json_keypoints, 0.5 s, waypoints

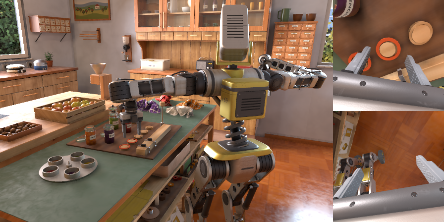R 295 -360 227, 0 0 -100, 0 -100 0, 110. L 268 438 61, 1 0 -100, 25 -97 0, 72. Base. Camera -998 619 555, 92 -27 -28, -28 -96 1
{"right": {"points": [295.1, -359.8, 347.5, 295.1, -294.7, 227.5, 295.1, -424.7, 227.5]}, "left": {"points": [266.8, 437.2, 181.4, 279.3, 392.8, 61.4, 256.1, 482.4, 61.5]}, "base": [0.0, 0.0, 0.000]}

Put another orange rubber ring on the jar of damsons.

{"right": {"points": [295.3, -359.8, 347.6, 295.3, -294.8, 227.6, 295.2, -424.8, 227.6]}, "left": {"points": [266.8, 438.3, 153.0, 278.0, 393.1, 33.1, 254.9, 482.6, 32.9]}, "base": [0.0, -0.1, 0.000]}
